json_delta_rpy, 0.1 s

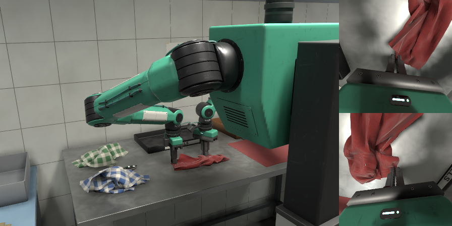R 517 -103 13, -1 0 -100, 94 35 -1, 5. L 525 63 14, 0 -1 -100, -98 18 -1, 7. Base. Camera -508 642 567, 85 -46 -27, -48 -87 -3

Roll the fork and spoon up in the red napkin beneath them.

{"right": {"rotation": {"roll": 0.1, "pitch": -0.1, "yaw": -0.2}, "grip": 0.02}, "left": {"position": {"x": -0.6, "y": 0.5, "z": -0.8}, "grip": 0.04}}
